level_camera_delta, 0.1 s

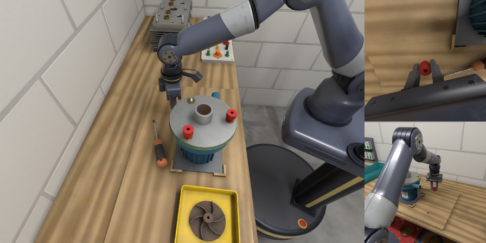R -36 522 500, -1 100 1, 12 1 -99, 26. Base. Camera 596, 0 78 62, 100 0 0

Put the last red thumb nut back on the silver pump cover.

R500458500500457500475
